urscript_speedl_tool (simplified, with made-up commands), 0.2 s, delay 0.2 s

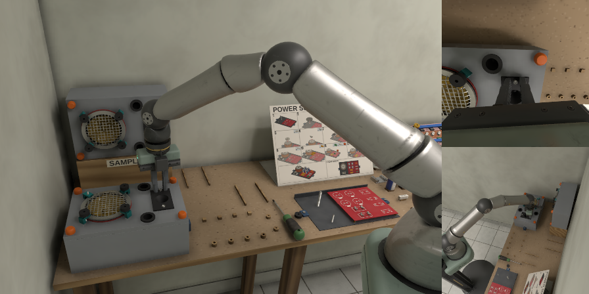R -155 532 791, 0 100 0, 93 0 38, 16. Base. Camera 670, 2 45 89, 100 -4 0

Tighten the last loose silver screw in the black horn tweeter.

speedl(in_tool([0.000, 0.000, 0.000, 0.00, 0.00, -2.06]), a=5)
rq_move(217)
set_base([0.000, 0.000, 0.00])
